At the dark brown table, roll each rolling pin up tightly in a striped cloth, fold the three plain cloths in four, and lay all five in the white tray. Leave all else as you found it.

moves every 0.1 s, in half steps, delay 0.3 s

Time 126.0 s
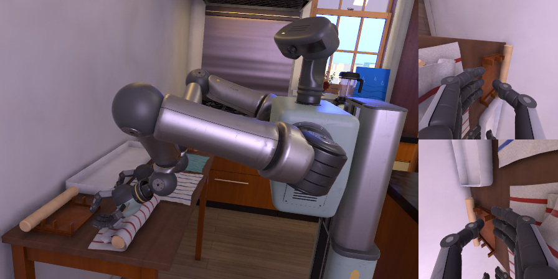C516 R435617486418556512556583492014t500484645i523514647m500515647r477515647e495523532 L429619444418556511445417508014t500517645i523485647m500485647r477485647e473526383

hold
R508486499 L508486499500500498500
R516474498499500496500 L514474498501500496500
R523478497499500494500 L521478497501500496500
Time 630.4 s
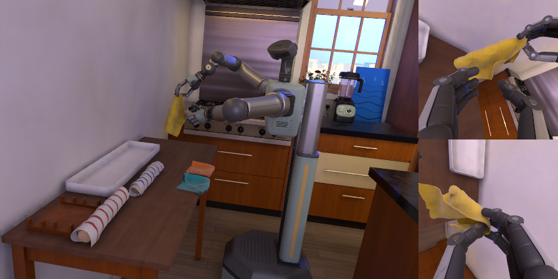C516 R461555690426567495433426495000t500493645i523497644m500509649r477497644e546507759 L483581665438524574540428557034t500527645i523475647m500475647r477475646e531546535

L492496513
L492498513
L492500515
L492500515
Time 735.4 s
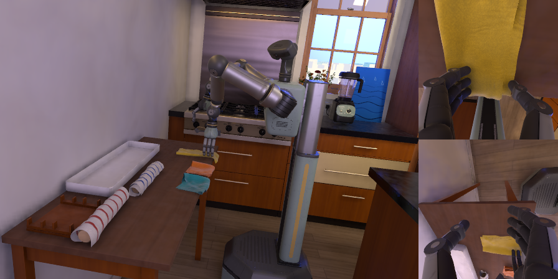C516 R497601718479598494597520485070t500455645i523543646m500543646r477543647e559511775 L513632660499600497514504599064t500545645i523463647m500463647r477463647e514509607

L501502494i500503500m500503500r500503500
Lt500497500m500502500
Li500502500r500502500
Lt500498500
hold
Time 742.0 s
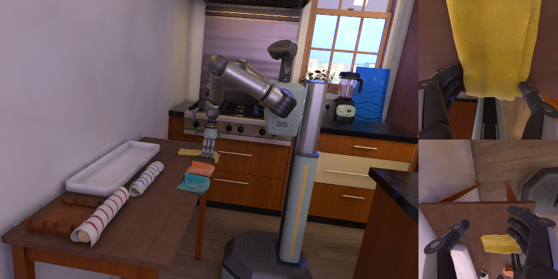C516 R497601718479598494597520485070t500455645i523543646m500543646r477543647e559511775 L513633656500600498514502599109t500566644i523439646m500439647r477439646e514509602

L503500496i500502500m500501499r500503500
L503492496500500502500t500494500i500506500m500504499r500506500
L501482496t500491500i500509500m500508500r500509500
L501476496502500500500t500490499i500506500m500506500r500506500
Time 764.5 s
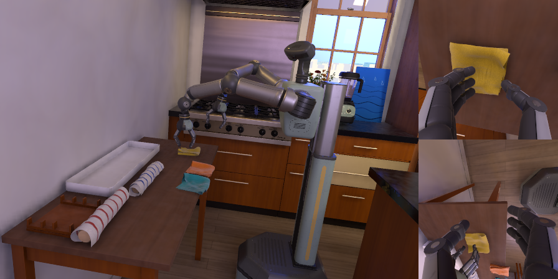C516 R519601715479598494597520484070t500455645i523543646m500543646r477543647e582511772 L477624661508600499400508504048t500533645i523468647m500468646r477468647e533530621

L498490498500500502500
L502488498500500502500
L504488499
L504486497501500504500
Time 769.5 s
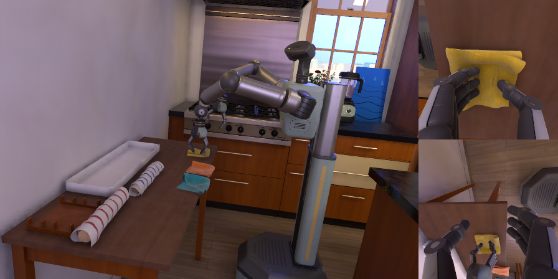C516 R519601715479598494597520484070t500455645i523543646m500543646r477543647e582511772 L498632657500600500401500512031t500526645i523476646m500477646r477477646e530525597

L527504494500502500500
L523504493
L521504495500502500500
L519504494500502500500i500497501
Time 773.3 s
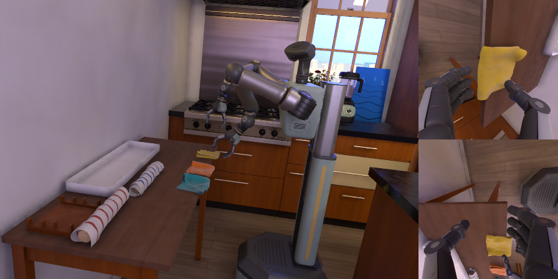C516 R519601715479598495597520484070t500455645i523543646m500543646r477543647e582511772 L527628653438578509423437511060t500540645i523462647m500462647r477462646e537516619

L498514498503500508500
L492506499
L486502500500500502500
L477500503
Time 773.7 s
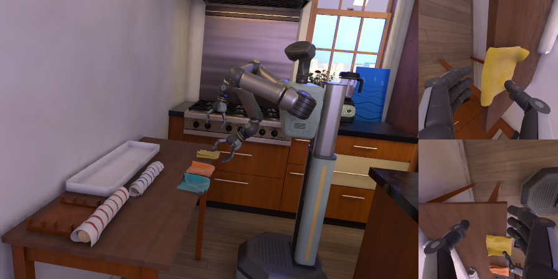C516 R519601715479598494597520484070t500455645i523543646m500543646r477543647e581511772 L527633653430570510430429510060t500540645i523462647m500462647r477462646e540523631

L473498502
L476498501
L484498500
L492494501
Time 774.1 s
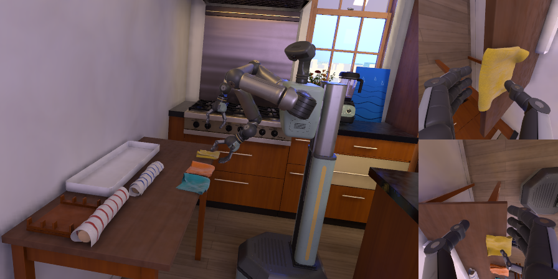C516 R519601715479598494597520484070t500455645i523543646m500543646r477543647e581511772 L523634654429569510431428510060t500540645i523462647m500462647r477462646e538523627

L498490500
L502488498
L502486498
hold
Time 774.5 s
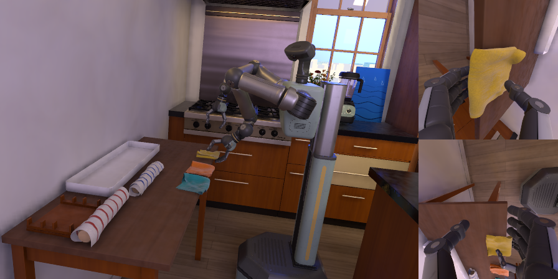C516 R519601715479598494597520484070t500455645i523543646m500543646r477543647e581511772 L519633654429569510431428510060t500540645i523462647m500462647r477462646e537521624

hold
hold
hold
hold
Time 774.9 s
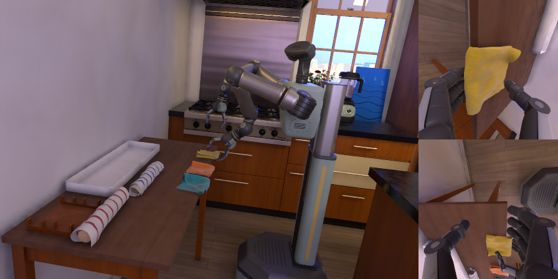C516 R519601715479598494597520484070t500455645i523543646m500543646r477543647e581511772 L519631654429570510431428510060t500540645i523462647m500462647r477462646e537520623

hold
L500498498
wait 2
L504500499t500499500i500501500m500501500
Lt500496500i500504500m500504500r500504500
L506500499t500495500i500505500m500505500r500505500
L506502497t500495500i500505500m500505500r500505500
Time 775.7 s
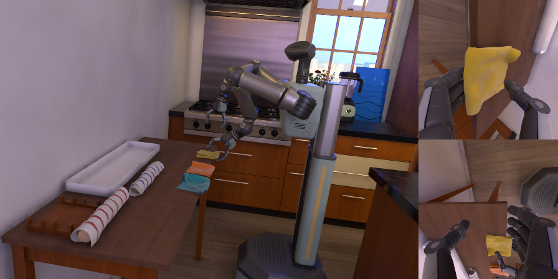C516 R519601715479598494597520484070t500455645i523543646m500543646r477543647e581511772 L519631654429570510431428510060t500540645i523462647m500462647r477462646e537520623

L506502497t500495500i500505500m500505500r500505500
L506500497t500495500i500505500m500505500r500505500
L506500497t500495500i500505500m500505500r500505500
L506500497t500495500i500506500m500505500r500505500
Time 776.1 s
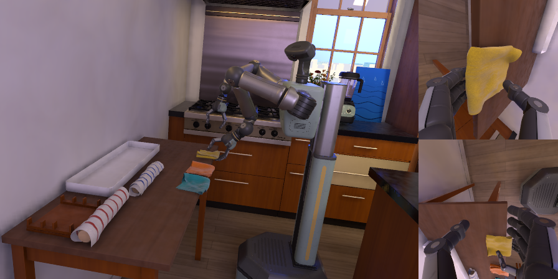C516 R519601715479598494597520484070t500455645i523543646m500543646r477543647e581511772 L520632654429570510431428510051t500535645i523466647m500467647r477467647e537521624

L506500497t500495500i500506500m500505500r500505500
L506502499t500495500i500506500m500505500r500505500
L506502499t500495500i500506500m500505500r500505500
L506500497t500495500i500506500m500505500r500505500
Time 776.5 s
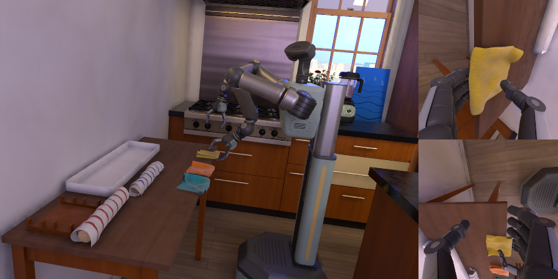C516 R519601715479598494597520484070t500455645i523543646m500543646r477543647e581511772 L520632654429570510431428510040t500530645i523472647m500472647r477472647e537521625

L508500497t500495500i500506500m500505500r500505500
L508502497t500495500i500506500m500505500r500505500
Lt500495500i500506500m500505500r500505500
L506500497t500495500i500506500m500505500r500505500
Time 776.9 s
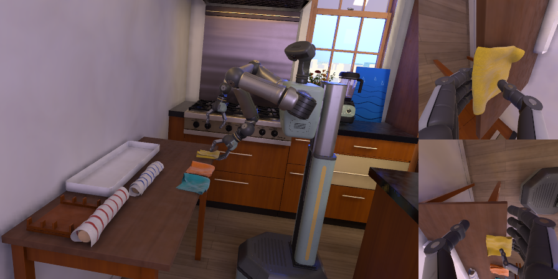C516 R519601715479598494597520484070t500455645i523543646m500543646r477543647e581511772 L521632654429570510431428510029t500525645i523479647m500478647r477478647e538522626

L506502497t500495500i500506500m500505500r500505500
L506504497t500495500i500506500m500505500r500505500
L506502499t500495500i500506500m500505500r500505500
L506502499t500495500i500506500m500506500r500505500
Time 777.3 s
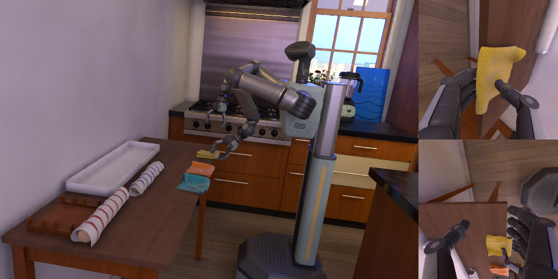C516 R519601715479598494597520484070t500455645i523543646m500543646r477543647e581511772 L523633654429570510431428510018t500520645i523486647m500484647r477483647e538522627

Lt500495500i500506500m500506500r500505500
Lt500495500i500506500m500506500r500505500
L502500498t500495500i500507499m500506500r500505500
Lt500495500m500506500r500505500
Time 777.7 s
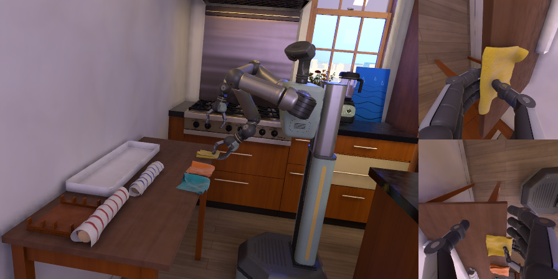C516 R519601715479598494597520484070t500455645i523543646m500543646r477543647e581511772 L523634654429570510431428510007t500514645i523492647m500489647r477489647e538523628

Lt500494500i500502499m500507499r500505500
Lt500498499r500506500
Lt500495498i500504499m500505498r500502499
Lt500491496i500506498m500507497r500503498
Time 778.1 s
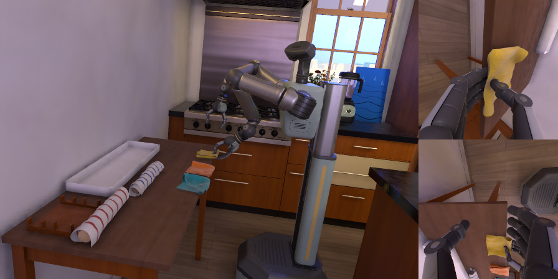C516 R519601715479598494597520484070t500455645i523543646m500543646r477543647e581511772 L523634654429569510431428510001t500512646i523496648m500493648r477494647e538524629

Lt500490496m500507497
hold
hold
hold
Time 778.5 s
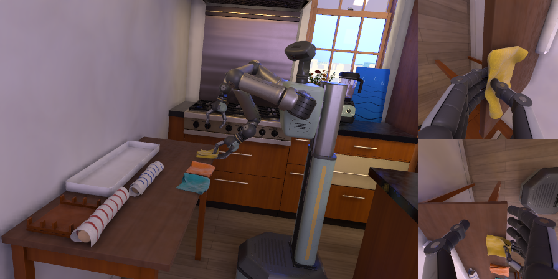C516 R519601715479598494597520484070t500455645i523543646m500543646r477543647e581511772 L524634654429569510431428510001t500512646i523497648m500494648r477497646e538523629

L498488498499500496500
L494474497499500492500e496462457
L492468499499500492500
L492468501499500492500t500491496i500505498
L492468499499500492500t500490496m500509496r500502499
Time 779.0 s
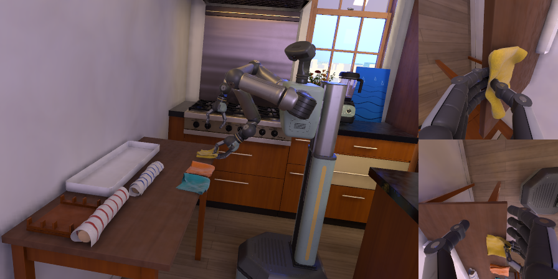C516 R519601715479598494597520484070t500455645i523543646m500543646r477543647e581511772 L523633654430571510430430510000t500512646i523497648m500494648r477498646e538520625

L492470499499502490500t500489495
L490468501499502490500t500488495i500504498
L488468500499500492500m500510496
L488466500499500490500
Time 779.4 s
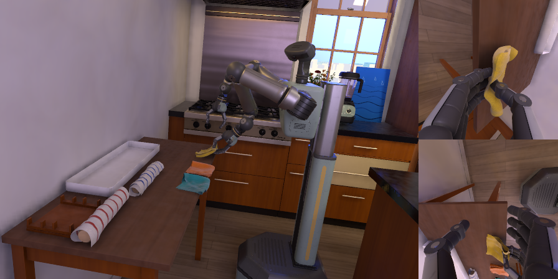C516 R519601715479598494597520484070t500455645i523543646m500543646r477543647e582511772 L521626654435576509425435511001t500511646i523500647m500493648r477498645e537512614

L486466498500500488500
L484464500500500488500
L484464500498500488500
L482462500498500488500
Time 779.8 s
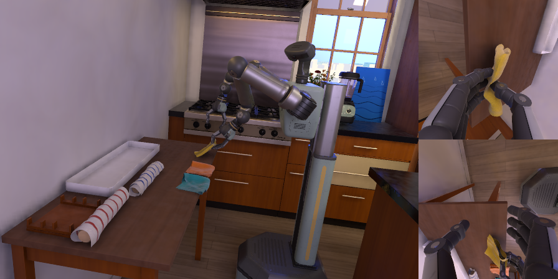C516 R519601715479598494597520484070t500455645i523543646m500543646r477543647e582511772 L518619654442581509420441512001t500511646i523500646m500493649r477499645e538506602

L480462499498500488500e511480465
L480464499500500488500
L478466499500500488500
L476468499498500488500
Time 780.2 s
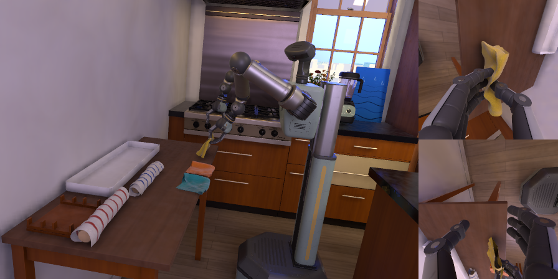C516 R519601715479598494597520484070t500455645i523543646m500543646r477543647e582511772 L514612655450586507415449512000t500511646i523500646m500493649r477499645e540501593

L476470499497502490500
L474472499495510491500
L472474500491520493500
L470474498491524495500
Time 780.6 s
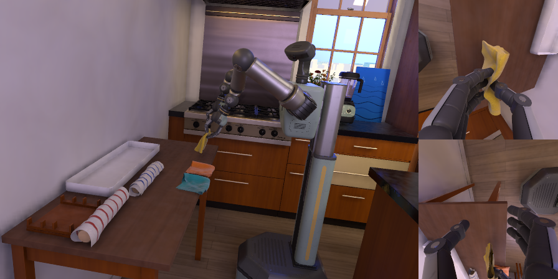C516 R519601715479598494597520484070t500455645i523543646m500543646r477543647e582511772 L509605655458591506410458513000t500511646i523500646m500493649r477499645e541499588

L468472498491524495500
L464472497491524495500
L462474497491526495500
L462476495491526495500e504490513
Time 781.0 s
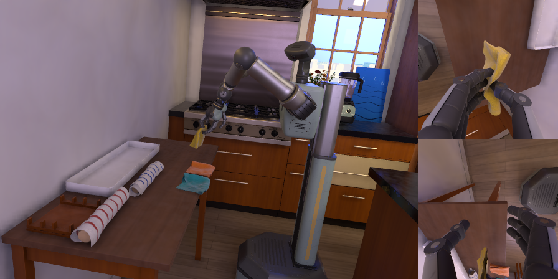C516 R519601715479598494597520484070t500455645i523543646m500543646r477543647e582511772 L503599655464593506411464529000t500511646i523500646m500493649r477499645e542498585

L462478495491524495500
L460480497491526495500
L462486497491526495500
L464490497491524495500
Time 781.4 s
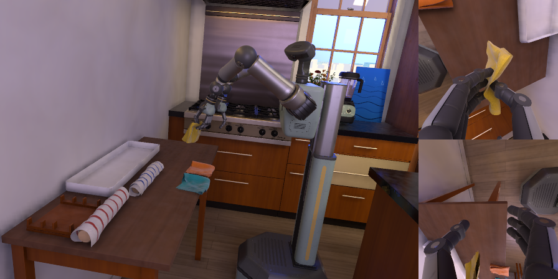C516 R519601715479598494597520484070t500455645i523543646m500543646r477543647e581511772 L494594655470595506417471548000t500511646i523501646m500492649r477499645e544495587

L464492495490524497500
L464496495492526499500
L466498495494526501500e492514517
L468498496496526503500e487522508
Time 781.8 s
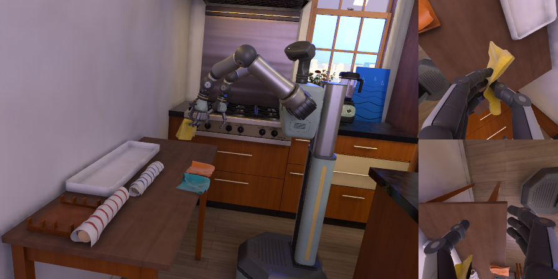C516 R519601715479598494597520484070t500455645i523543646m500543646r477543647e581511772 L485591654475597504427478565000t500510646i523501646m500492649r477499645e543496592

L467498494496526503500e487520508
L467498494496528501500e487520510
L469498494496528501500e487522510
L469498494496526503500e488520513
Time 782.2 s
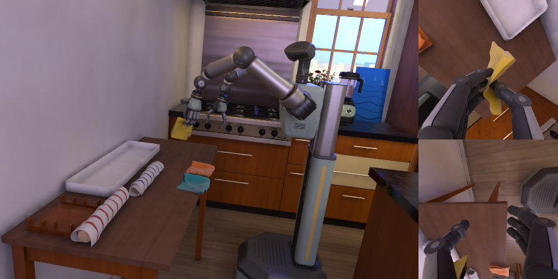C516 R519601715479598494597520484070t500455645i523543646m500543646r477543647e582511772 L477591654476597505441481579000t500510646i523501646m500492649r477499645e541499594

L469498494496526503500e488520515
L467498494496526503500e486522514
L467498494496528503500e487520518
L469500494496528501500e489520521
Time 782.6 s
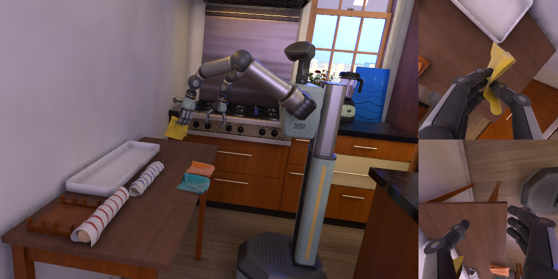C516 R519601715479598494597520484070t500455645i523543646m500543646r477543647e582511772 L470591653476597506459484590000t500510646i523501646m500492649r477499645e539502596

L469498494496526501500e487526520
L469498494496526503500e485530520
L469498494496526503500e487530522
L469498494496528501500e488530529
